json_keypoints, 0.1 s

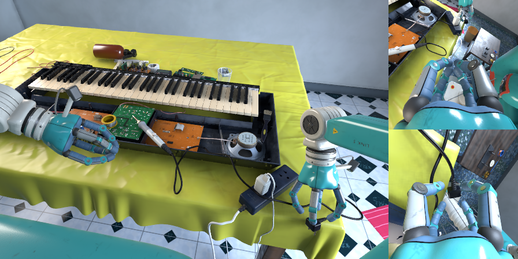R 388 -424 38, -44 -14 -89, -84 41 36, 47, tips 0 -31 123, 30 0 123, 0 30 123, -30 0 123. L 361 38 178, 15 -85 -50, -34 -52 79, 8, tips 0 11 123, 10 0 123, 0 -10 123, -10 0 123. Camera 36 -194 559, 74 13 -66, 18 -98 2
{"right": {"points": [441.3, -407.6, 144.3, 416.5, -437.7, 25.9, 359.8, -410.3, 50.0], "thumb": [0.0, -30.6, 122.9], "index": [30.2, 0.0, 123.2], "middle": [0.0, 30.2, 123.0], "ring": [-30.5, 0.0, 122.9]}, "left": {"points": [343.4, 140.7, 237.7, 356.6, 31.1, 188.6, 366.0, 45.4, 167.0], "thumb": [0.0, 10.8, 123.3], "index": [10.4, 0.0, 123.4], "middle": [0.0, -10.2, 123.3], "ring": [-10.5, 0.0, 123.4]}}

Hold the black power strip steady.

{"right": {"points": [425.0, -401.6, 144.3, 403.8, -429.4, 26.9, 359.4, -412.8, 41.4], "thumb": [0.0, -21.5, 120.3], "index": [17.0, 0.0, 119.1], "middle": [0.0, 17.0, 119.0], "ring": [-17.3, 0.0, 118.9]}, "left": {"points": [343.3, 140.7, 237.8, 356.5, 31.2, 188.6, 365.8, 45.4, 167.1], "thumb": [0.0, 11.4, 123.0], "index": [9.8, 0.0, 123.0], "middle": [0.0, -10.5, 123.4], "ring": [-9.8, 0.0, 123.0]}}
